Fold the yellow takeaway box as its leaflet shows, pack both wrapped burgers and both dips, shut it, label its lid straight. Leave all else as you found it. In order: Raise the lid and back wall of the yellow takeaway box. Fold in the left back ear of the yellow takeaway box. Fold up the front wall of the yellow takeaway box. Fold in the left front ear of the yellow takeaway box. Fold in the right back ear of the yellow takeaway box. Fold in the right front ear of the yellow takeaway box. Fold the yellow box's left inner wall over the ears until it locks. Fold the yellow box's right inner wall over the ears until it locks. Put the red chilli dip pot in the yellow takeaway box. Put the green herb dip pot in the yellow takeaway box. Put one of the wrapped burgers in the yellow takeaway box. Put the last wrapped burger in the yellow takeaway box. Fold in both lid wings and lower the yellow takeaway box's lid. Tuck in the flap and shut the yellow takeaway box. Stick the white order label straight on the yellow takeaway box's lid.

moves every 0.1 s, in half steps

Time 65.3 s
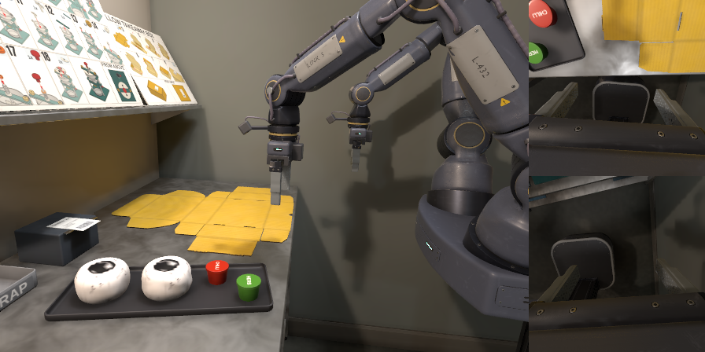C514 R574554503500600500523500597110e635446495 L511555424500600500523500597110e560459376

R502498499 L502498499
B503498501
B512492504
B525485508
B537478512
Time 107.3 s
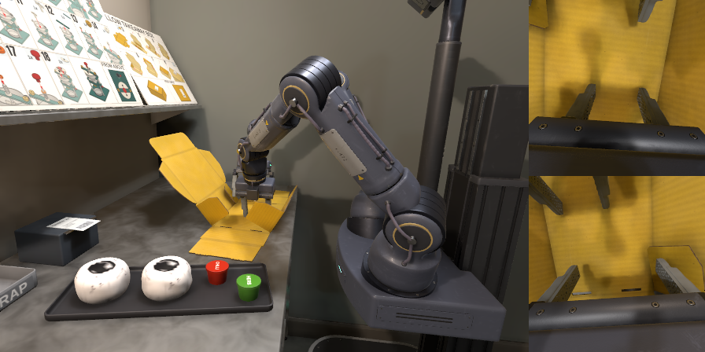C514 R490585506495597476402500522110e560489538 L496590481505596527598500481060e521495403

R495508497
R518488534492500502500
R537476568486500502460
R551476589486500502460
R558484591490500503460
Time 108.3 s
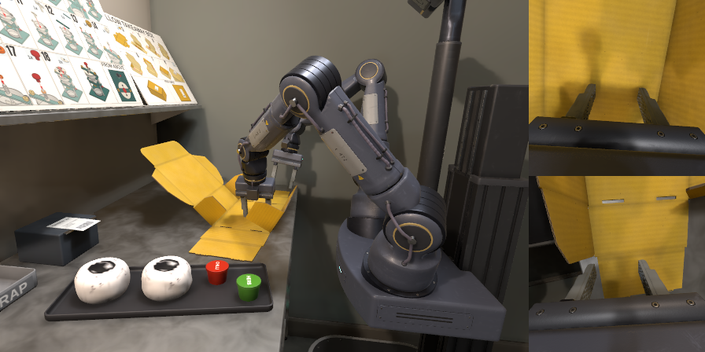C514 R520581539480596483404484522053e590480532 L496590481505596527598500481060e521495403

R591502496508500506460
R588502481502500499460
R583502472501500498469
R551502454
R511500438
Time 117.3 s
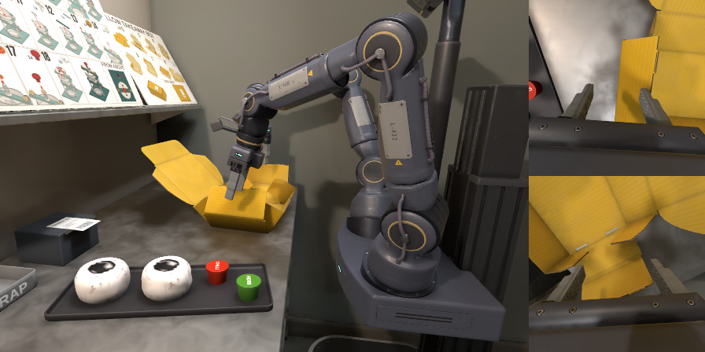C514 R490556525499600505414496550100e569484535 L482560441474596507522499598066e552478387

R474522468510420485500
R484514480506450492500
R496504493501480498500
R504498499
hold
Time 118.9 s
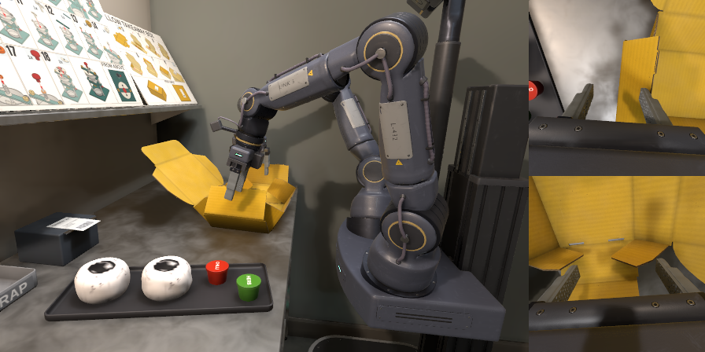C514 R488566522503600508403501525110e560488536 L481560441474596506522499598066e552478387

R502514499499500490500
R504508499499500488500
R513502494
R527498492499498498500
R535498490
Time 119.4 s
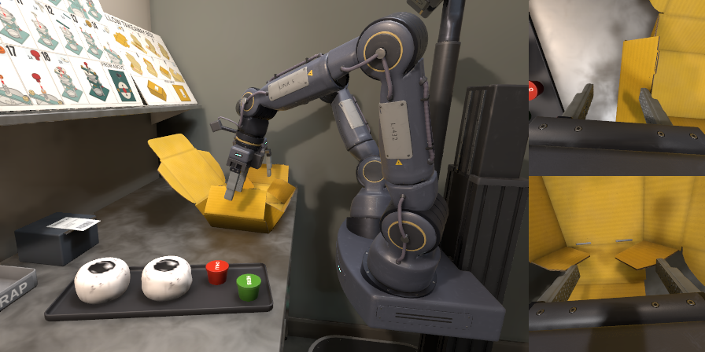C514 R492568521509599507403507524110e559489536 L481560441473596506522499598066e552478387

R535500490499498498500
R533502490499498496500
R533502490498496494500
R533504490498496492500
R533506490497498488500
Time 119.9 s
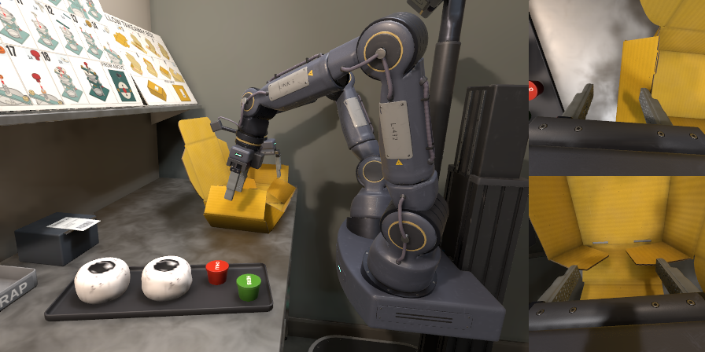C514 R500568518513599506403512522110e564486536 L481560441473596506522499598066e552478387

R531506491496498487500
R527506492496498487500
R517510495498498499500
R508512498501498510490
R498508501503500510500
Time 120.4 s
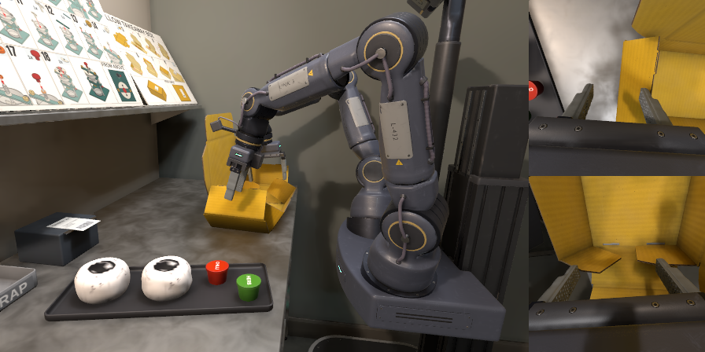C514 R504570517515599505403514520110e566485536 L481560441473596506522499598066e552478387

R494506502501500504481
R492506500
R494506500501502502490
R492506500
R492506502501502504492
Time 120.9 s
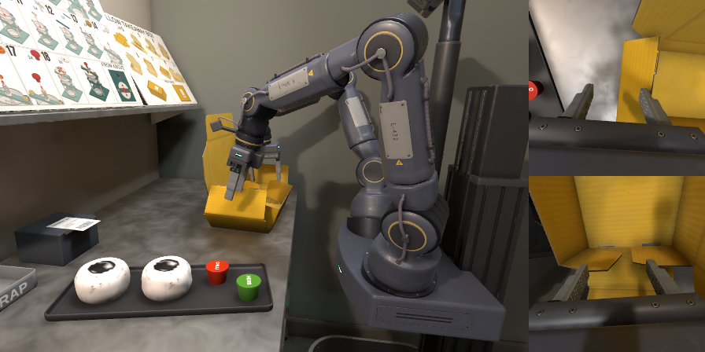C514 R502571517513599506403512521075e565486536 L481560441473596506522499598066e552478387

R490508503
R492508502502502506492
R490510503502502508500
R492510502503502510493
R492512502503502512500
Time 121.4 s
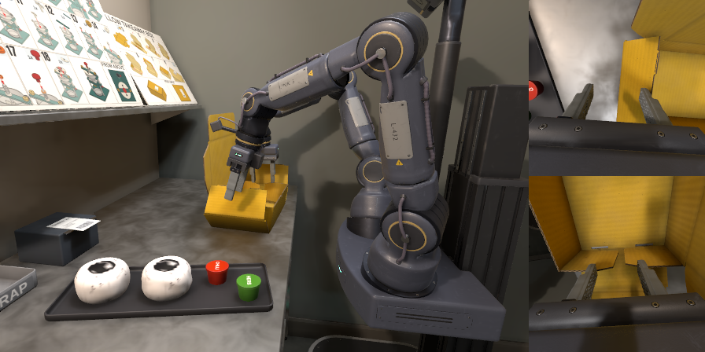C514 R500572518507599507403505522057e565486536 L481560441473596506522499598066e552478387

R494510502503502512495
R498510501500500508500
R500506500499500504500
hold
hold
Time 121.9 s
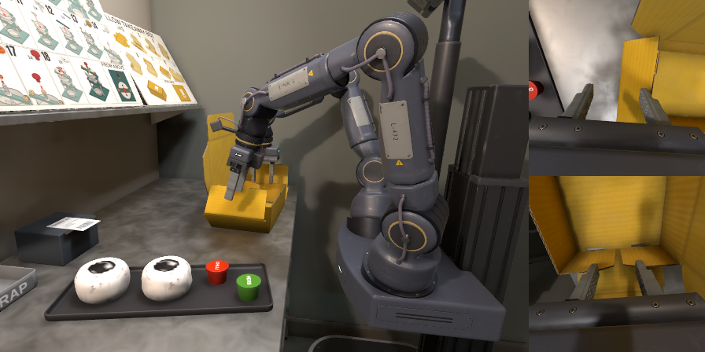C514 R499573518502600508403500523052e567485535 L481560441473596506522499598066e552478387

L504498520499500504507
L507498538500502508511
L510502547503502510500
L511508545503500510500
L514516548503500512500
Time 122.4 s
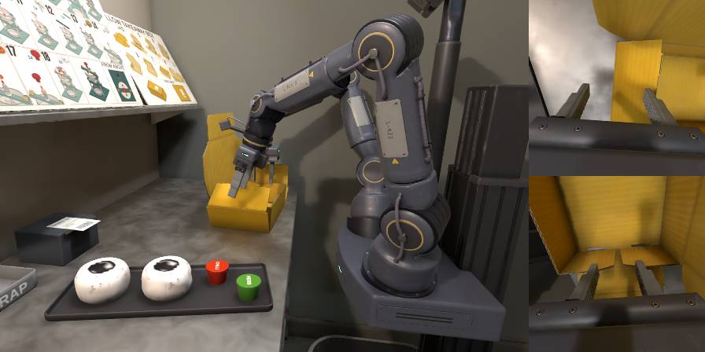C514 R499573518502600508403500523052e567485535 L483561451467594508522500597077e551478391

L512520547502500514500
L507522540501500512500
L502524529503500510500
L500528521502500508497
L499530517502500506488
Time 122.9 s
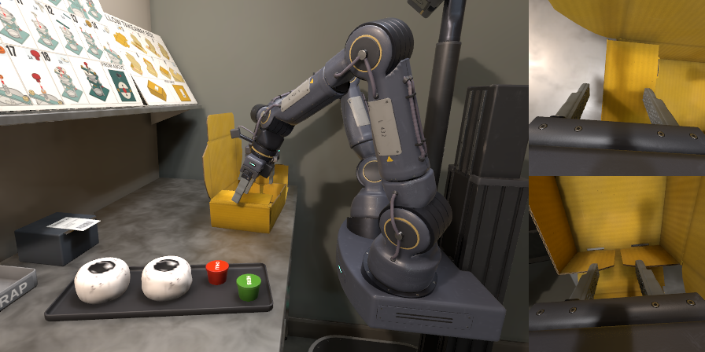C514 R499573518502600508403500523052e567485535 L484568460458590510522500597077e550478397

L498534513501500504500
L496540507501500504474
L495544504500500506500
L494546502500500506479
L493540498501500504500
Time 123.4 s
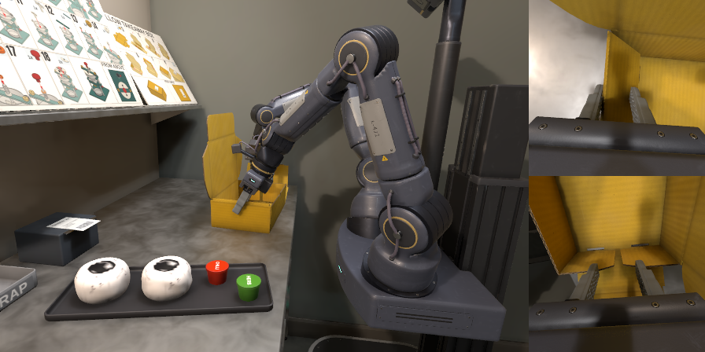C514 R499573518502600508403500523052e567485535 L483579461454588510522500598037e546479404

L493534492501500504490
L495526489495500506485
L497522488490500507488
L497522488487500506500
L499522488485500504492
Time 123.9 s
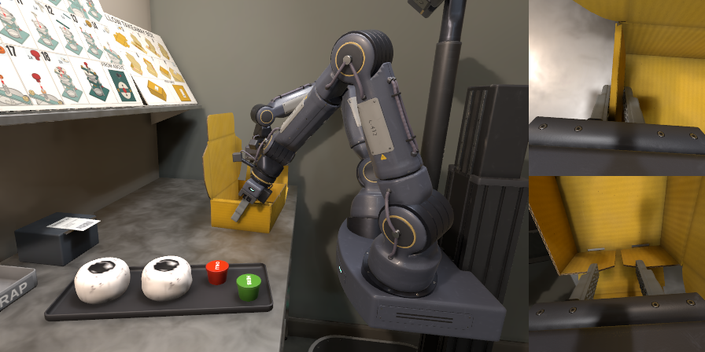C514 R500573518502600508403500523052e567485535 L481584458450586506522506597015e546480409

L499516490
hold
hold
hold
L501510498494500500496
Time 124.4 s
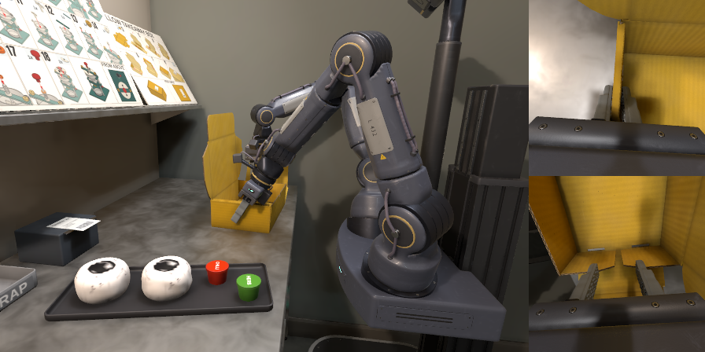C514 R500573518502600508403500523052e567485535 L481584458449586505523507597012e546480410

L501508498494500500509
hold
L501510498
L499514498
L499516498
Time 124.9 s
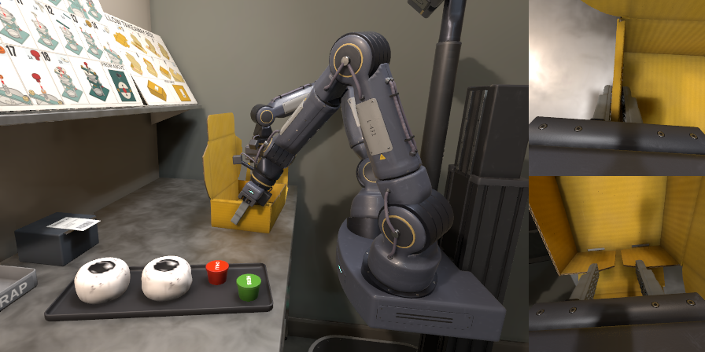C514 R500573518502600508403500523052e567485535 L481586458450586505523508597014e545481411

L499520498
L499524498
L499526496
L499528496494500502507
L499528496
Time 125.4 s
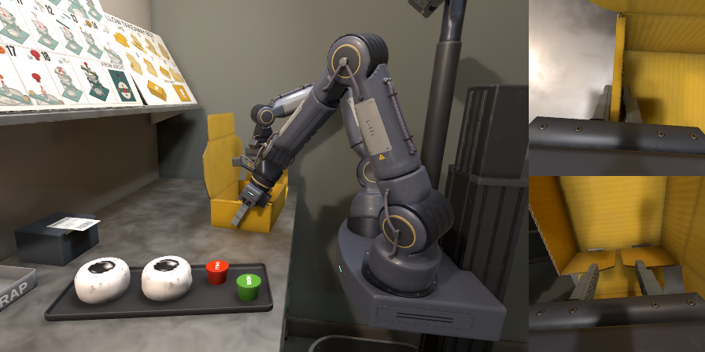C514 R500573518502600508403500523052e567485535 L481587458450587504523509597016e544481412

L499528496497500503500
hold
hold
hold
R501462502500500500460 L495512497498498509491
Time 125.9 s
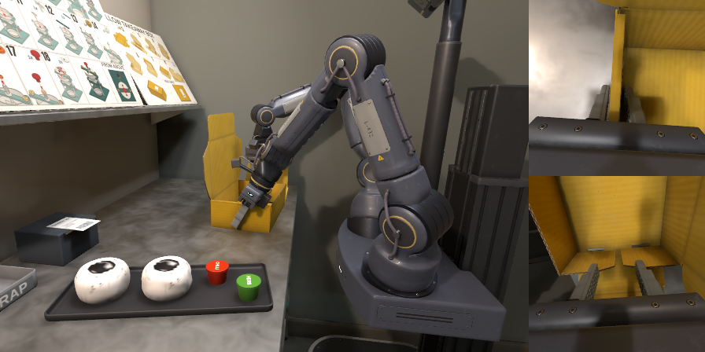C514 R500572518502600508403500523052e567485535 L482588458453588503524509597021e543481412

R501420504500506500460 L495504497
R504414515499528504460 L495502497
R510442533496554507500
R513472550493578510460
R513486559491594513467
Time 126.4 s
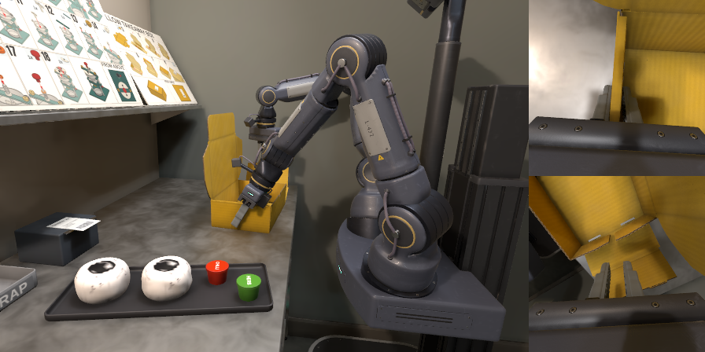C514 R501557526499600504422496563013e577482534 L481587458451587503523509597014e544481412

R515494560492600515500 L497506497497500505497
R516494562492602515500
R515494564491604513500
R514498563491600513500
R513510550495582510500
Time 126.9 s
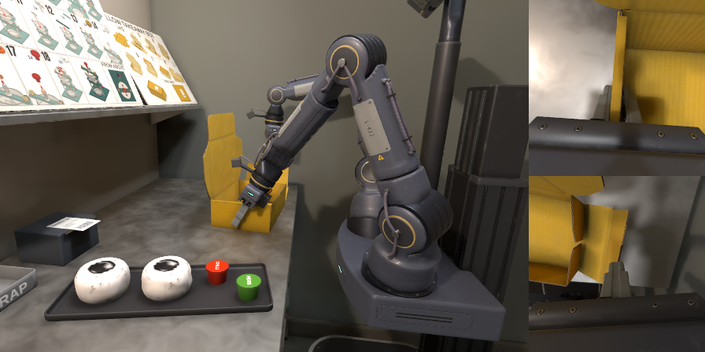C514 R505556541490599502495498600000e586480532 L481587458452587503522509597014e544481412

R510528535496560507500
R503550512497532505500
R498560494
R494534471501500502500
R490504453501498504500
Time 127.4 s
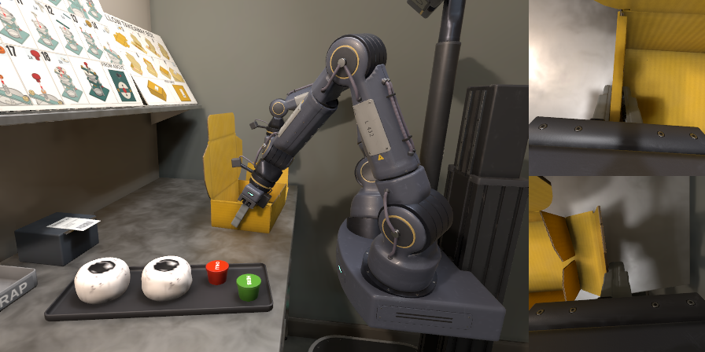C514 R505567542486599503523500597000e585480532 L481587458452587503522509597014e544481412

R490480443502498508500
R490476445503500510522
R487480441503500512500
R487488433502498514540
R488494437503498516540
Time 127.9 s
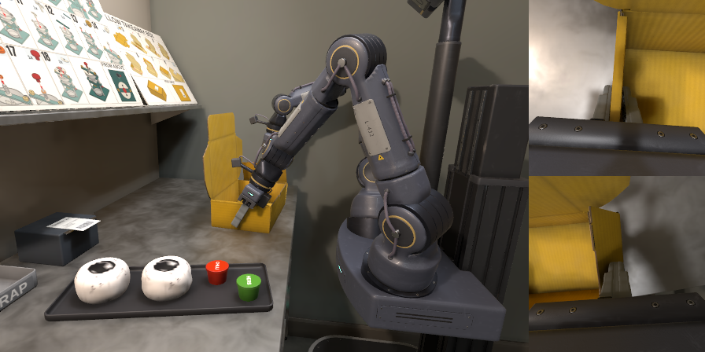C514 R501562527476597506523500597000e588479530 L481587458452587503522509597014e544481412

R488498443503500518540
R492506457503500518540
R494514471503500518540
R493520483504500515540
R493522492504500513540
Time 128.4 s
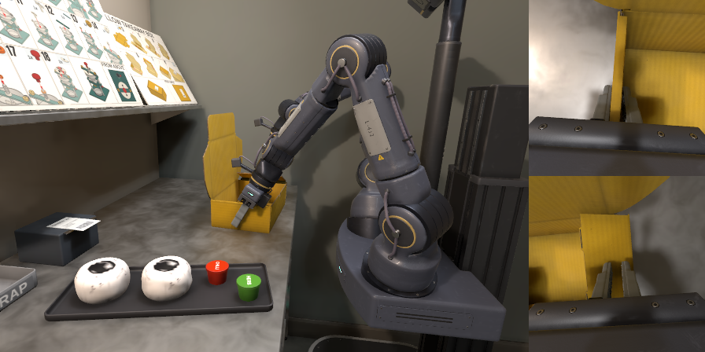C514 R499565518461592510523500597020e591479529 L481587458452587503522509597014e544481412

R491524492501500510540
R490526488500500508528
R491530490502500506500
R493534496503500503494
R493544498501500504500
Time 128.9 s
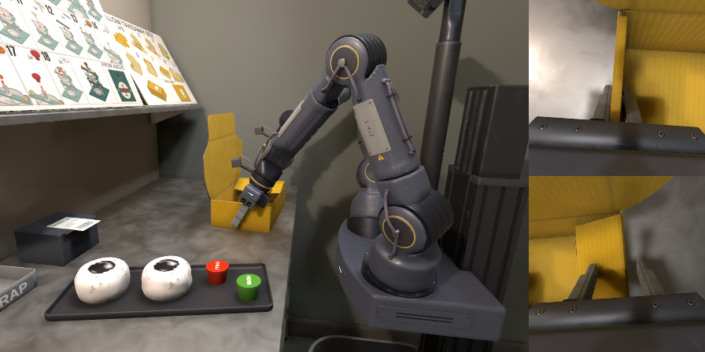C514 R497572516456589510523500597056e587479530 L481587458452587503522509597014e544481412

R493552496501500504480
R494548500501500504500
R496536507504500505478
R500528513507500504500
R500526506511500501490
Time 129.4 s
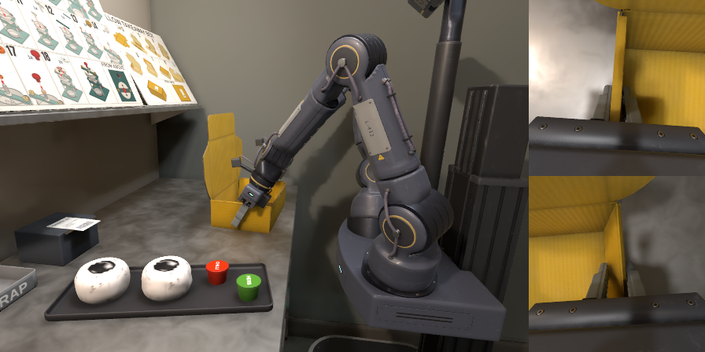C514 R496582518452587513523498597019e580480531 L481587458452587503522509597014e544481412

R503526512514500498493e471508507
R502522508516500497493
R502516506512502497500
R501508504506502498492
hold
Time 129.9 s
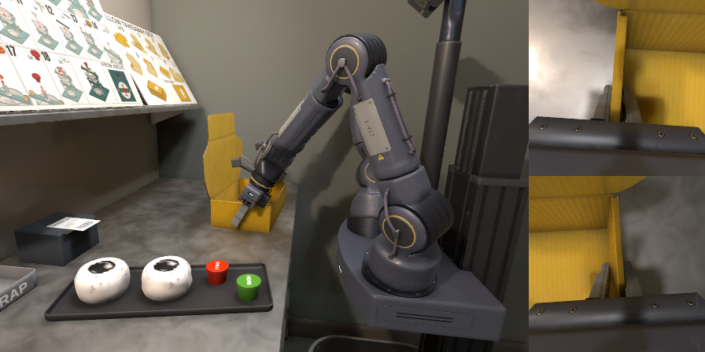C514 R496585519453586519522491597016e576481532 L481587458452587503522509597014e544481412

hold
hold
hold
hold
R501508502506502498508
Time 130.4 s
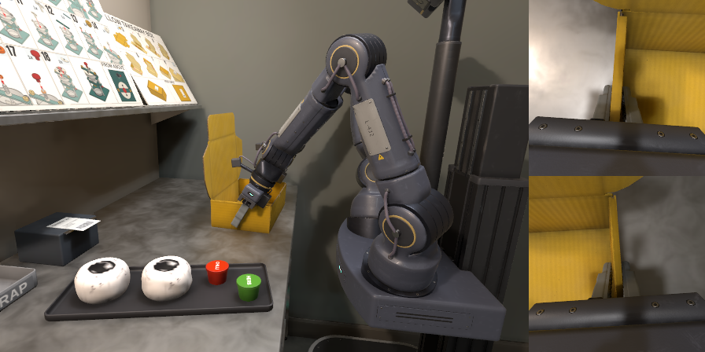C514 R496585520452586518522492597013e576481532 L481587458452587503522509597014e544481412

R501514502
R501522502
R501526502
R502524501
R501524502506500498510 L497506497498502507510
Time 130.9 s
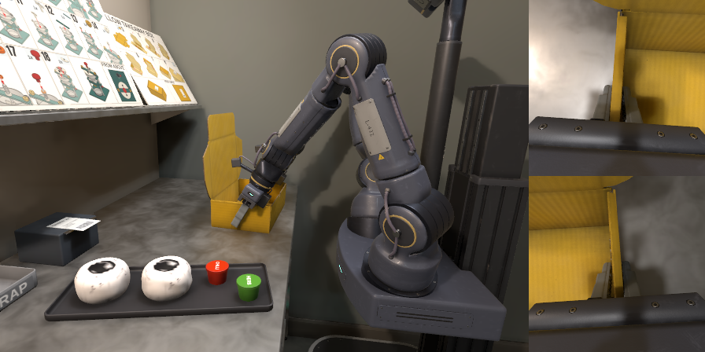C514 R496587520454587518522492597021e574481532 L481587458452587504523508597014e544481412

R501524502506500500507
R499520504
hold
L498506499497500505500
L498506499
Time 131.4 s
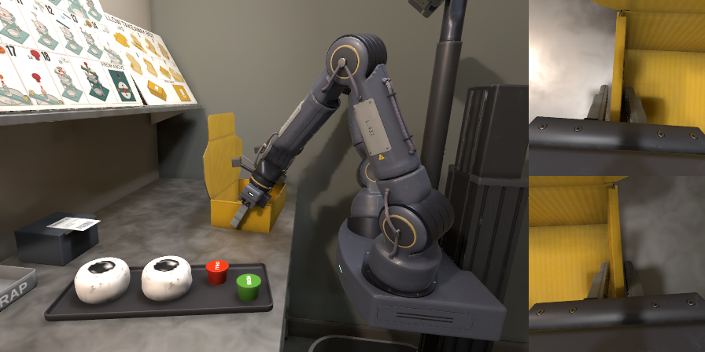C514 R496588520455587518521491597021e573482532 L481587458451587503523510597024e544481412

hold
hold
hold
hold
R497508503
R496496501
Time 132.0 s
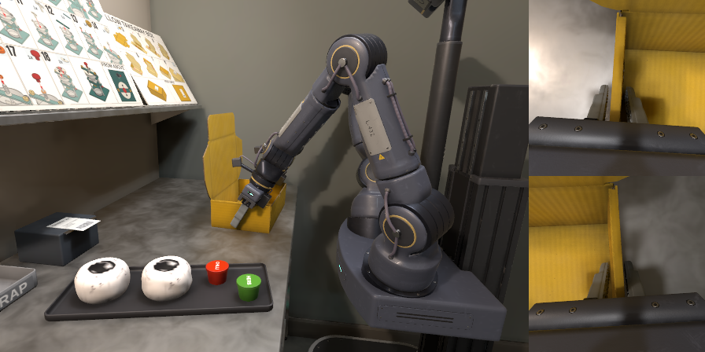C514 R496588520456588518521491597021e573482532 L481587458451587503523510597024e544481412

R496488501
R496484501504502507488
R496488501
hold
R499496498
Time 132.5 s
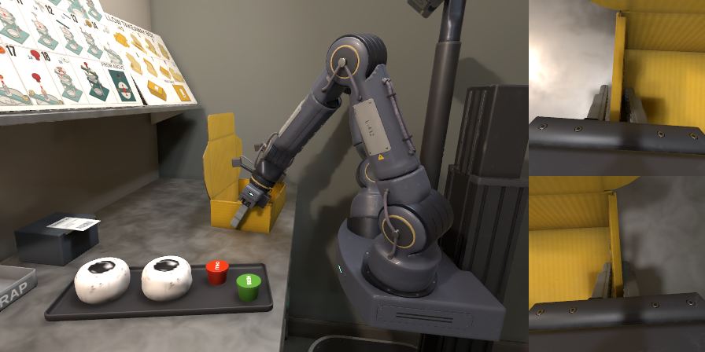C514 R496586520454587518522491597013e575481532 L481587457451587503523510597024e544481412

hold
hold
R500504500
R501510502
R501514502
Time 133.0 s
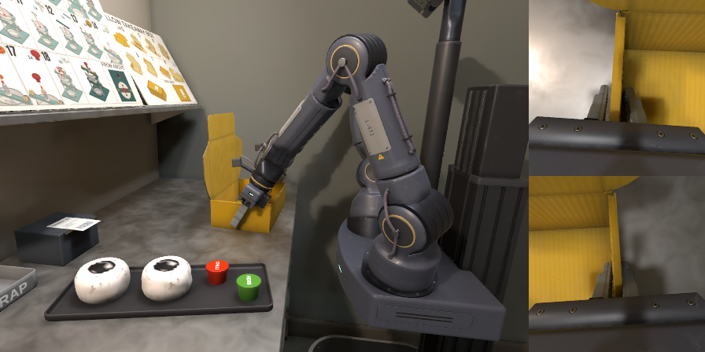C514 R496586520453587517521493597012e575481532 L481587458451587503523510597024e544481412

R501520504
R503524503
R503526503508502498510
R503528503508502498509
hold
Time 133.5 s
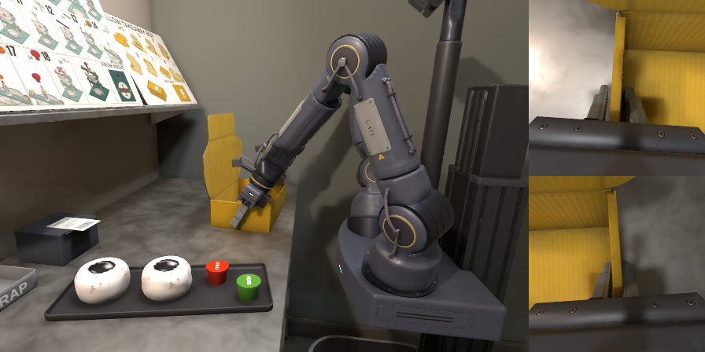C514 R496587520453586517522493597013e574481532 L481587458451587503523510597024e544481412

R503526503
hold
hold
hold
hold
hold
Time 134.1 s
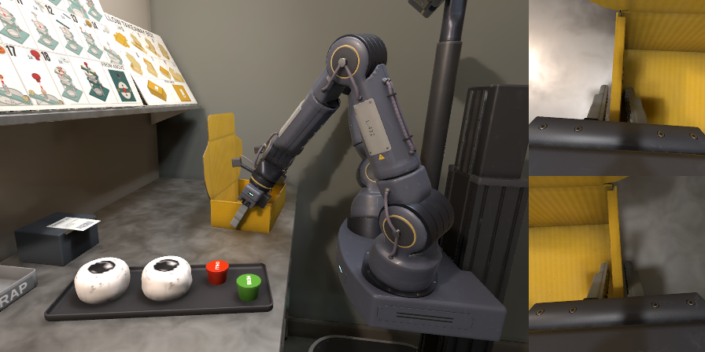C514 R496588520455587518521491597021e573482532 L481587458451587503523510597024e544481412

R499504502506502505490 L498502501499498504488
R498494501 L500498500
R498490501 L501496502
R495490497 L499498498
R493492483506500505500 L499500484501498502500
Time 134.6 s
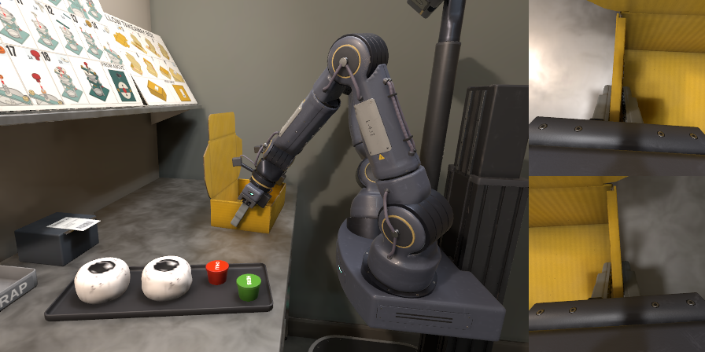C514 R496587519454587517521492597013e574482532 L481587457450587503522509597014e545481412

R488494466506498505500 L500500465499494502500
R484494453506496505500 L500500450497492503500e506494477
R481494443507494502500 L502502441496492501497e507494473
R480496437507492502500 L502502435496490501500
R480496439505492503515 L502502437496490501514
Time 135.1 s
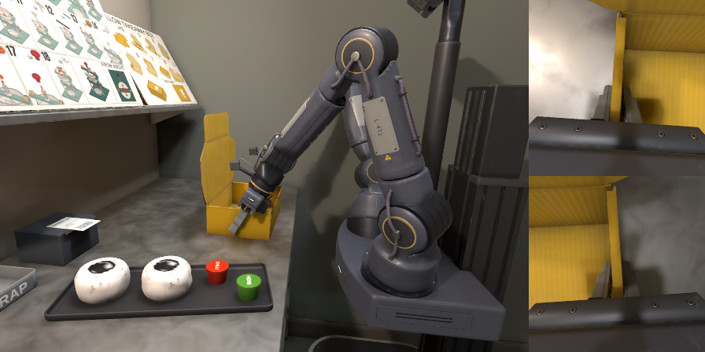C514 R491587506453587515515491599014e567483530 L481587443450586501516509598014e547479404

R484496446505494503500 L501502446496492501500
R487496454505496503500 L501502454496494501500
R492496471 L500502473
L501502489
L501500496496498501500
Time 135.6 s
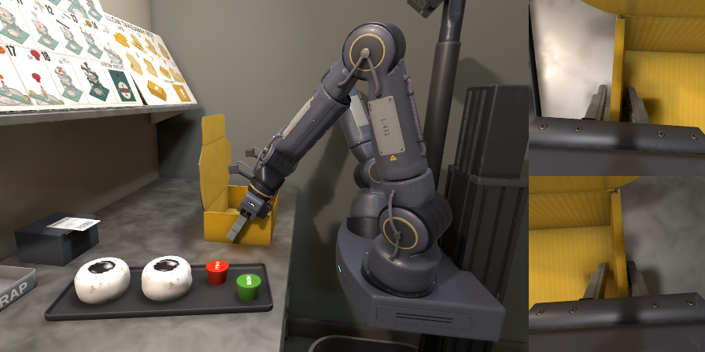C514 R489587498452587514512491599028e562484528 L481587436450586499513509599028e549478400

L499500498
hold
hold
R500496500 L500496500
R500486500 L500488500
R501460498 L501462502
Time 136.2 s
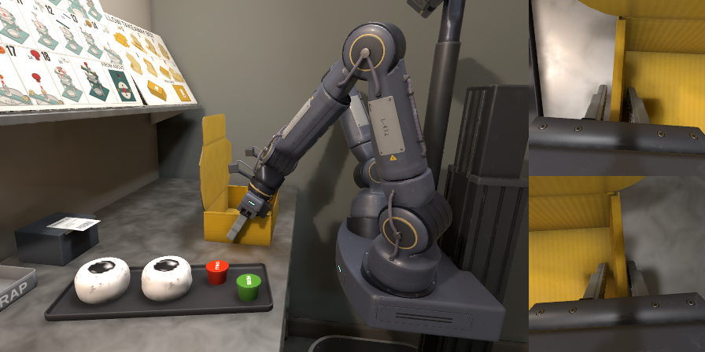C514 R489586499452586515512490599028e562483528 L481586436450586497512510599028e549478400

R503436497 L502434501
R503418497 L502416501
R501414504500500500540 L500416494500500500534
R505422526500500500540 L498432465499498498500
R508432548498498499540 L495454433501492496500
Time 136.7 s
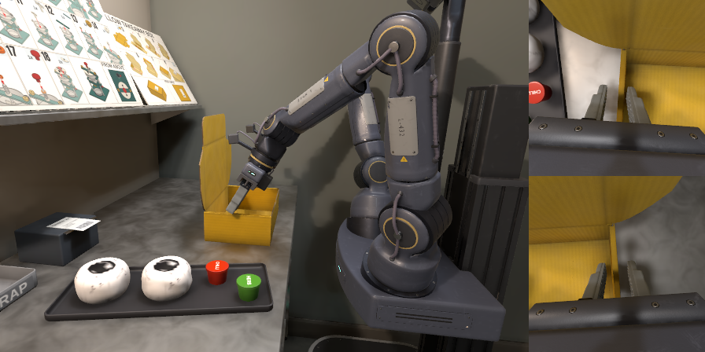C514 R489566500452586515512490599037e577480529 L481567433450587497512510599029e558476388

R503444547484486496540 L499482419505486490500
R494450531469474492529 L503502418507480488500
R488448522460468493500 L504512413508476483500
R483442520458464491500 L503514410507474481500
R483438520454460493500 L504514405509472481500
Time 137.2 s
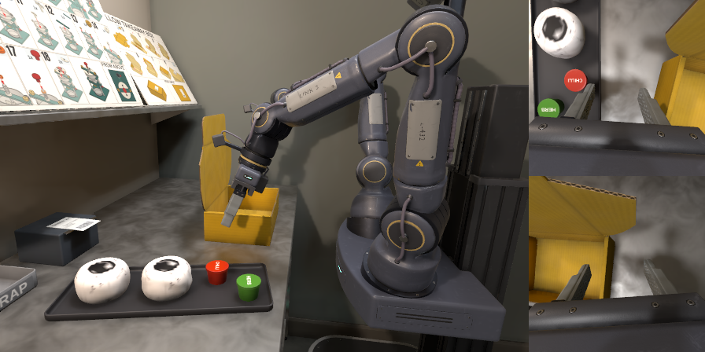C514 R487551509457589482491516598080e587479531 L481567411462592494495504600062e563477379

R481432520450458492500 L506516398509470481500
R479430521450458492500 L505514405510472483500
R471438515456464492500 L504508441505482488500
R462454505469474494500 L503502480
R446472493484486496500
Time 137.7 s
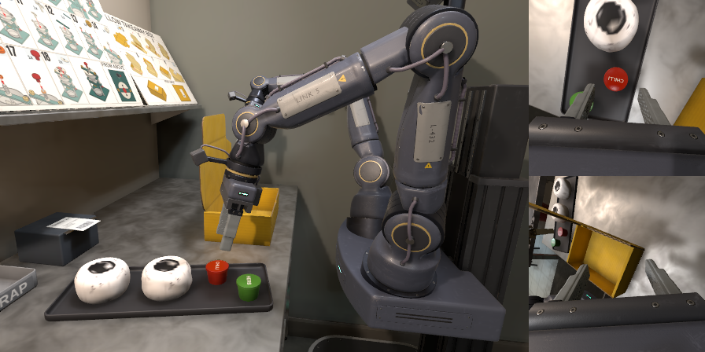C514 R480535514476575438465553577080e571486540 L481569393475597494476500597062e563478377

R441486484
R463496486
hold
hold
hold
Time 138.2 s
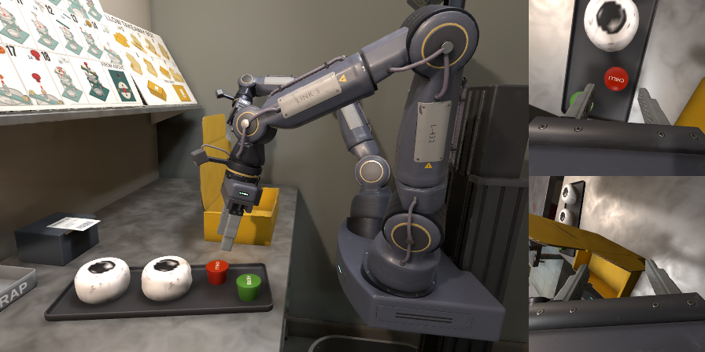C514 R472534512479574436463555575080e562490541 L481569393475597494477500597062e564478376

hold
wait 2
L501500498
hold
hold
L500504500
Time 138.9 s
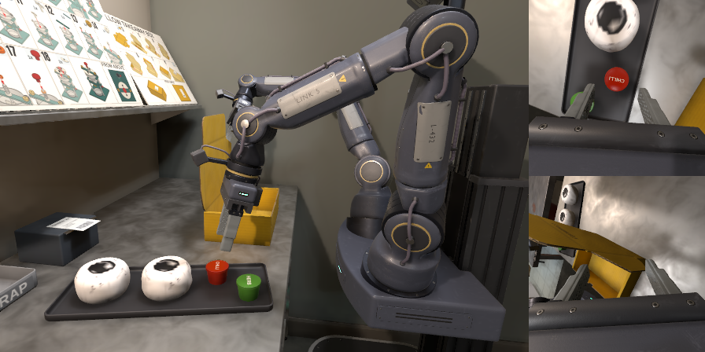C514 R471534512478574436463555575080e562490541 L481570393475597494477500597062e564478377

L498528499
L493552496
L488566495
L488566495500502500497
L491554496
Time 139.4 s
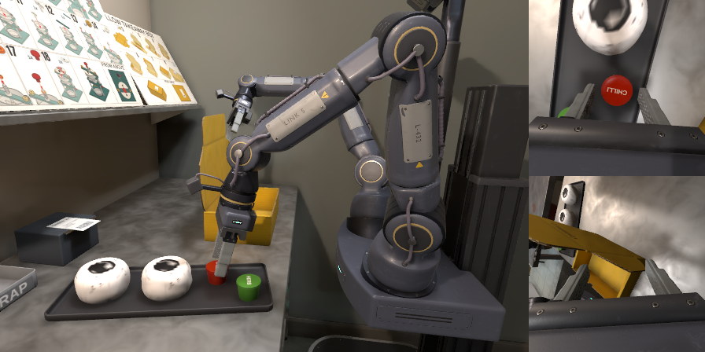C514 R471534512478574436464555575080e562490541 L479584392475597494477500597062e555479380

R502498499 L493538496
L498518499
L500506500500500500496
L502498499500500500497
hold
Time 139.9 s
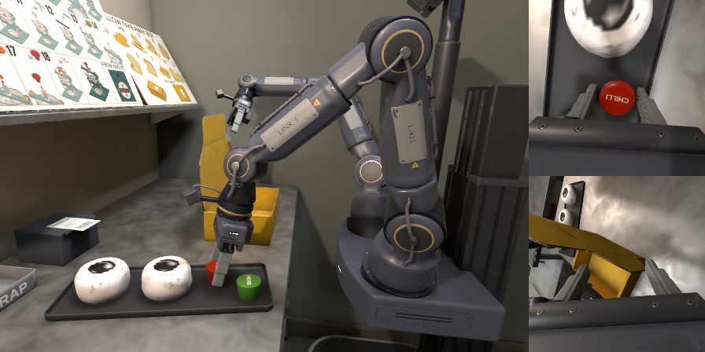C514 R471534512478574436463555575080e562490541 L478588392475597494478500597056e550480382

L502498499501500502497
hold
L502500499500500500497
hold
L502498499500500500497
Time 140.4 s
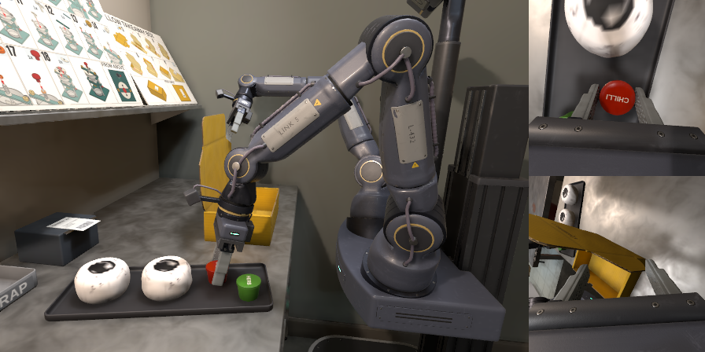C514 R471534512478574436464555575080e562490541 L478588392475597494478500597047e550480382

hold
L502498499500500500497
hold
L500500500500500500497
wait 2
L502494499
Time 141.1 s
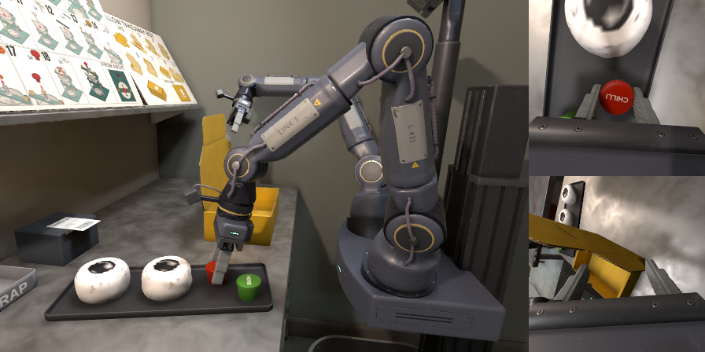C514 R471534512478574436463555575080e562490541 L478588392475597494477500597044e550480382

L506468498
L510438497
L512424499
L512426499
L508454500
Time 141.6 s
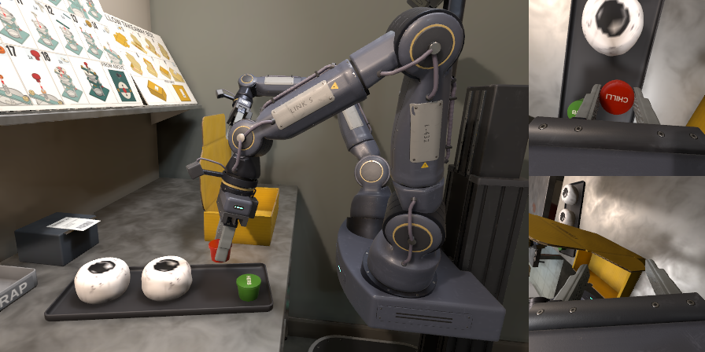C514 R471534512478574436463555575080e562490541 L480574391475597494477500597044e560478378

hold
hold
hold
L514476525500528500500
L525456557500554500500
